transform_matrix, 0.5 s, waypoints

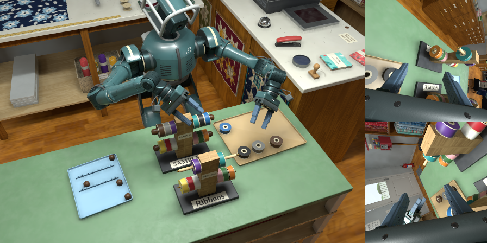R 597 -125 320, 63 57 -53, -26 -50 -83, 69. L 645 146 216, 50 -61 -61, -9 -74 67, 69. Base. Camera 1382 -502 1219, -63 26 -73, 39 92 -1
right matrix: 0.736 -0.257 0.626 0.597 -0.656 -0.498 0.567 -0.125 0.166 -0.828 -0.535 0.320; gripper: 0.069
left matrix: 0.861 -0.088 0.501 0.645 0.280 -0.740 -0.612 0.146 0.425 0.667 -0.612 0.216; gripper: 0.069
base: 0.000 0.000 0.000

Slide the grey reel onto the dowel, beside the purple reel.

right matrix: 0.737 -0.256 0.626 0.596 -0.655 -0.499 0.567 -0.123 0.167 -0.828 -0.536 0.321
left matrix: 0.861 -0.088 0.501 0.645 0.281 -0.739 -0.612 0.148 0.424 0.668 -0.612 0.216
base: 0.006 0.056 0.049
